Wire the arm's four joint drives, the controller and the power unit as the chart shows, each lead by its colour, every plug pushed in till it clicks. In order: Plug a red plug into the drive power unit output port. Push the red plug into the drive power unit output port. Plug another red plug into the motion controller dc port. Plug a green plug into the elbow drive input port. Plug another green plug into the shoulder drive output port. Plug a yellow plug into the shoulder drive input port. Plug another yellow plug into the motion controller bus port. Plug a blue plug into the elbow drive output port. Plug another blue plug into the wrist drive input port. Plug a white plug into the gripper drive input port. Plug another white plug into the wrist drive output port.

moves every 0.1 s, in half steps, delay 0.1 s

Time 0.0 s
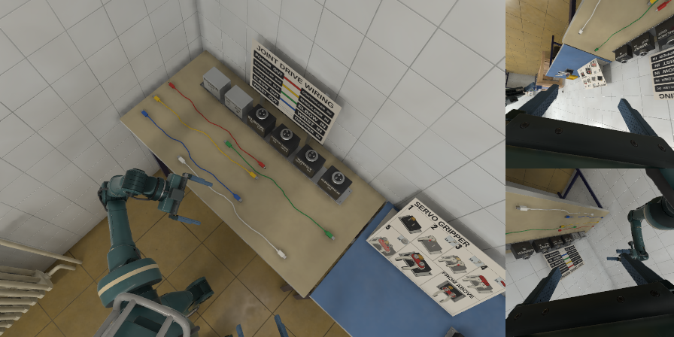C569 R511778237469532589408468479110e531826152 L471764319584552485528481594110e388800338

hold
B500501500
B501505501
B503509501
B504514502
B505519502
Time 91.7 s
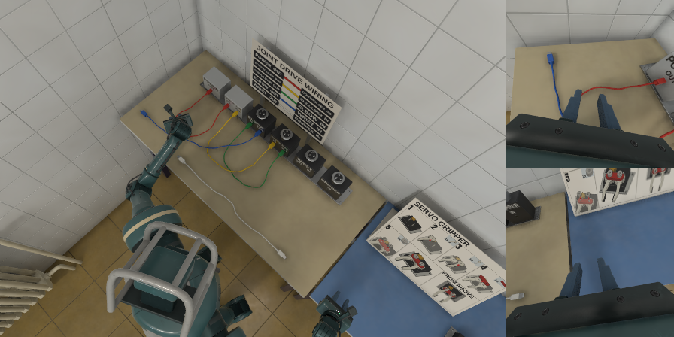C569 R589836254548572551573500431030e528837174 L423846440470570565591500542030e397840351

L383518528503454501500
L403520521503462503500
L429516516503470503500
L459510510501482502500
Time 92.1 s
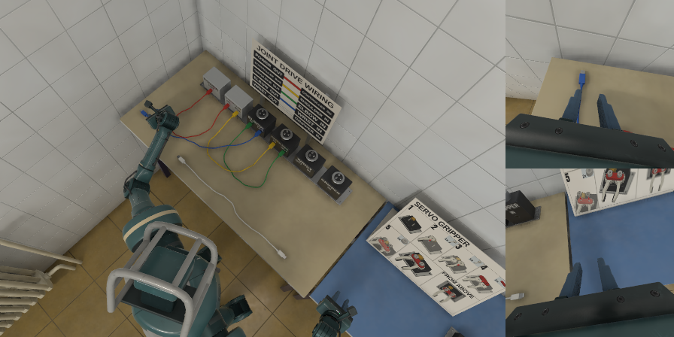C569 R589836254548572551573500431030e528837174 L400850446450569553573500569030e396838353

L482504504
hold
hold
hold
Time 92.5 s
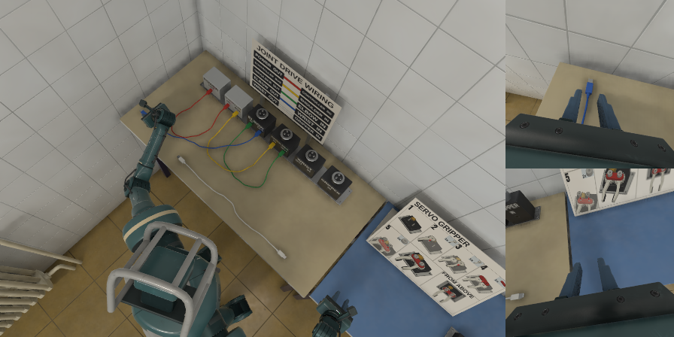C569 R589836254548572551573500431030e528837174 L394851447446568549567500574030e397837354

hold
L493518509500498500500
L482534517500496500500
L476544523500496500500
L476542523
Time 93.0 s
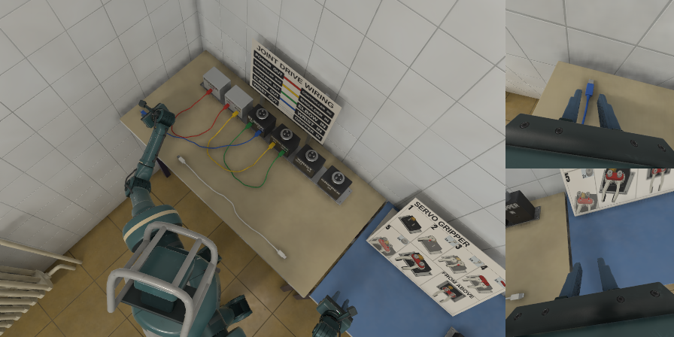C569 R589836254548572551573500431030e528837174 L392856449445568548566500575030e397837354

L479534520
L486524513
L492512507
hold
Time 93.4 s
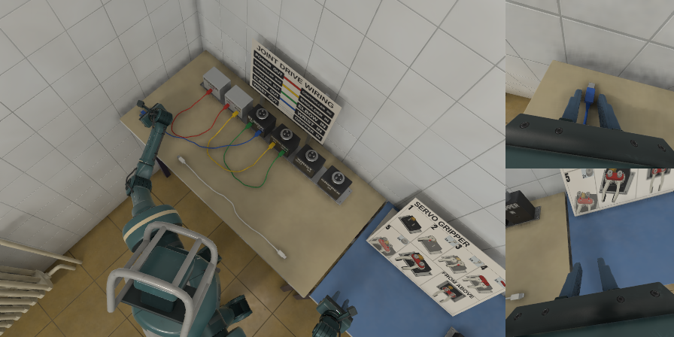C569 R589836254548572551573500431030e528837174 L388862453445568548565500576030e398837355

hold
L500500500500500500470
hold
hold
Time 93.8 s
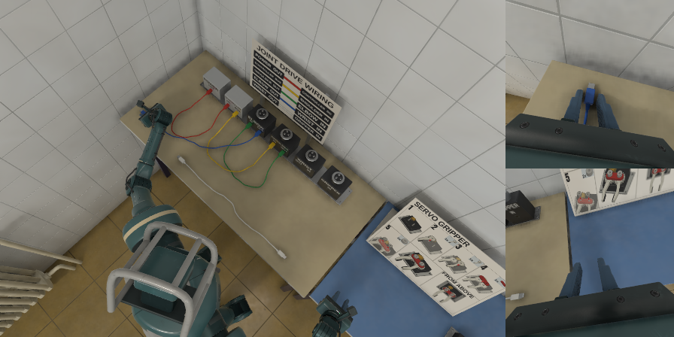C569 R589836254548572551573500431030e528837174 L388862453445568548565500576022e398837355

hold
hold
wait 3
L518476483
L538450468e493502492
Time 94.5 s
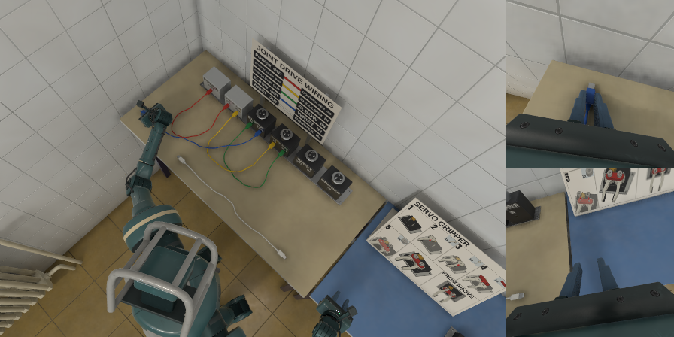C569 R589836254548572551573500431030e528837174 L388862453445568548565500576015e398837355

L558430459500506500500
L574430456500512500500
L593454451500522500500
L608482446500530500500
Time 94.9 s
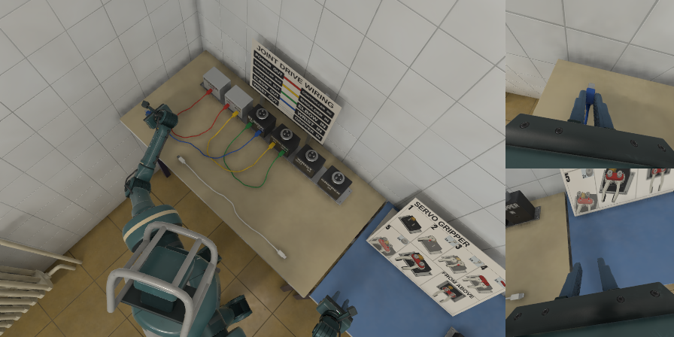C569 R589836254548572551573500431030e528837174 L399850445447568550569500573015e397838353

L616500443498534501500e507520477
L620502444498534501500e506516481
L620502444500534500500e512516485
L621502441499536498500e517516488
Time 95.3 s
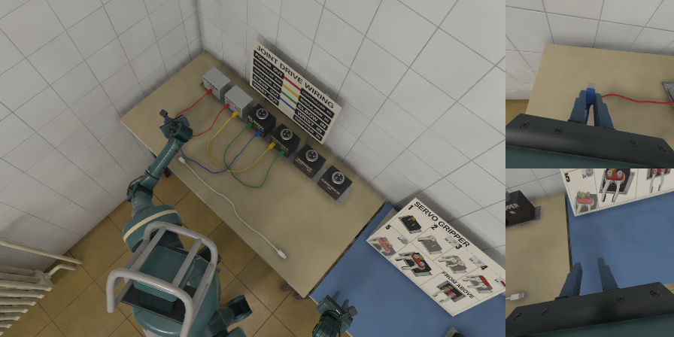C569 R589836254548572551573500431030e528837174 L422848434459568561583500555015e399842349

L621502441499536498500
L620502442499536498500
L620502442500536500500
L621502441500536500500e535510505
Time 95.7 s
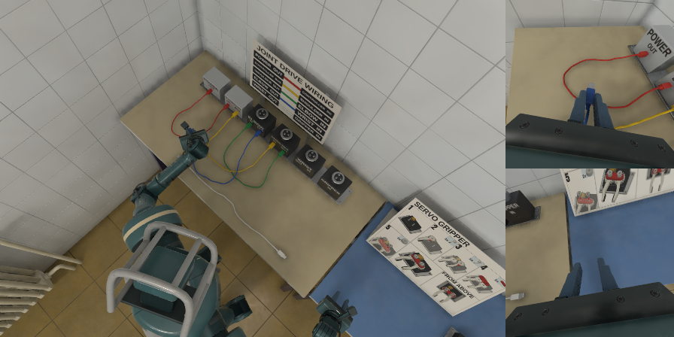C569 R589836254548572551573500431030e528837174 L446848422476568569594500533015e403845347

L621502441498536501500e541508507
L621502441497536499500e547508507
L621502439499536498500
L621502439500536500500
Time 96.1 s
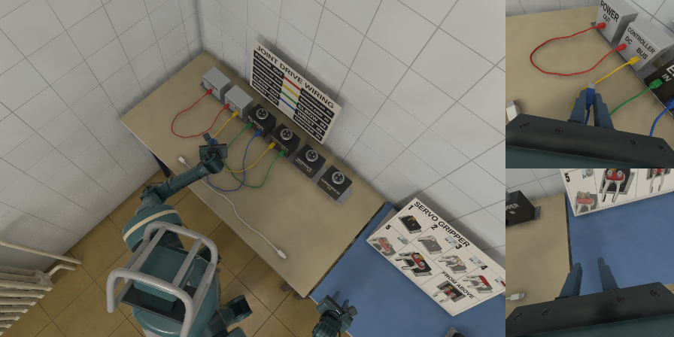C569 R589836254548572551573500431030e528837174 L471848410494568573600500508015e412847348

L619500440500536500500
L619502440499536498500
L620502437499536498500
L618502438500536500500e564500497
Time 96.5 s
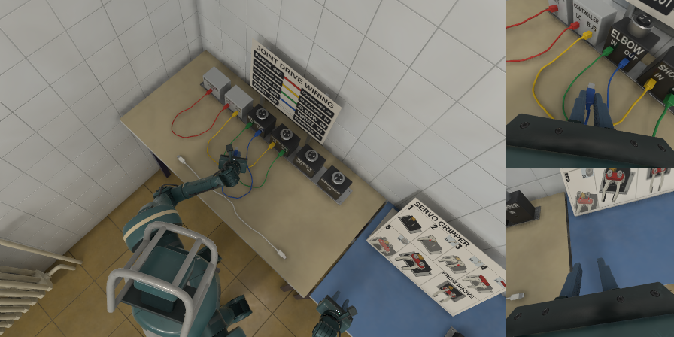C569 R589836254548572551573500431030e528837174 L497848397513568572598500482015e425849348

L620502437500536500500e565496499
L616502439498536501500
L618502436497536499500
L618502436499536498500
